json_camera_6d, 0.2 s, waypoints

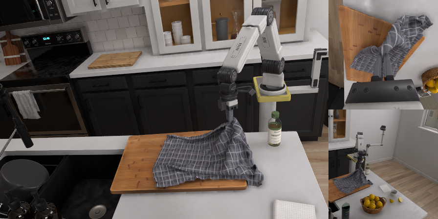R 268 33 1114, 16 86 49, 33 42 -85, 3. Camera 819, -16 -86 -49
{"arm": {"position": [0.268, 0.033, 1.114], "rotation": [0.930, -0.295, 0.220, 0.332, 0.417, -0.846], "gripper": 0.003}}

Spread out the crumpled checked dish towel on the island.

{"arm": {"position": [0.268, 0.033, 1.114], "rotation": [0.929, -0.296, 0.221, 0.334, 0.418, -0.845], "gripper": 0.005}}
